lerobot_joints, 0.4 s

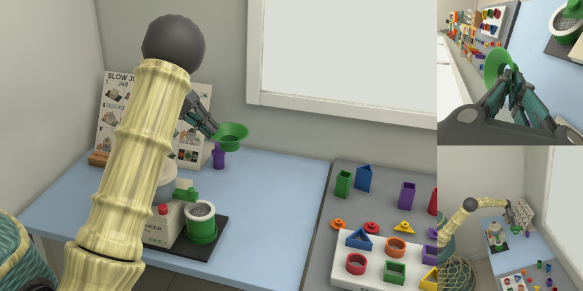R joints 138 6 30 89 -66 -89 44, 805 -184 256, 4 -73 -68, -4 68 -73, 7. Torso joints 505. Base. Camera -293 -594 926, 80 28 -53, 32 -95 -1
{"j1.pos": 138.1, "j2.pos": 5.5, "j3.pos": 30.4, "j4.pos": 88.7, "j5.pos": -65.8, "j6.pos": -88.9, "j7.pos": 43.9, "grip.pos": 6, "t1.pos": 504.7, "forward.pos": 0.0, "left.pos": 0.0, "turn_left.pos": 0.0}

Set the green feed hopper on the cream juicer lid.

{"j1.pos": 143.5, "j2.pos": 2.5, "j3.pos": 34.2, "j4.pos": 90.5, "j5.pos": -57.3, "j6.pos": -96.0, "j7.pos": 48.7, "grip.pos": 6, "t1.pos": 504.2, "forward.pos": 0.0, "left.pos": 0.0, "turn_left.pos": 0.0}
